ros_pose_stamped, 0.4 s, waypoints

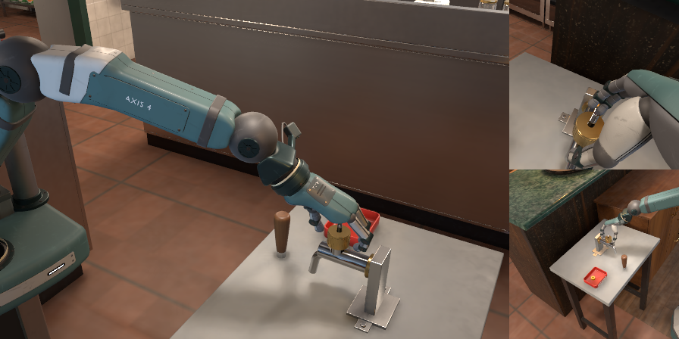R 624 385 973, -4 38 -93, 100 9 0, 60, tips 15 9 124, 23 85 126, 7 84 125. Camera 968 -238 1490, -57 66 -49, 76 65 -1
pose: {position: {x: 0.6237, y: 0.3853, z: 0.9728}, orientation: {x: -0.663, y: -0.723, z: -0.129, w: 0.143}}
gripper: {position: 0.0604}
thumb: {thumb_x: 0.0151, thumb_y: 0.0089, thumb_z: 0.1241}
index: {index_x: 0.0233, index_y: 0.0845, index_z: 0.1255}
middle: {middle_x: 0.0066, middle_y: 0.0841, middle_z: 0.1250}

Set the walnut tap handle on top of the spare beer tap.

pose: {position: {x: 0.6238, y: 0.3853, z: 1.0078}, orientation: {x: -0.630, y: -0.759, z: -0.123, w: 0.106}}
gripper: {position: 0.0682}
thumb: {thumb_x: 0.0151, thumb_y: 0.0049, thumb_z: 0.1241}
index: {index_x: 0.0234, index_y: 0.0885, index_z: 0.1255}
middle: {middle_x: 0.0066, middle_y: 0.0881, middle_z: 0.1250}
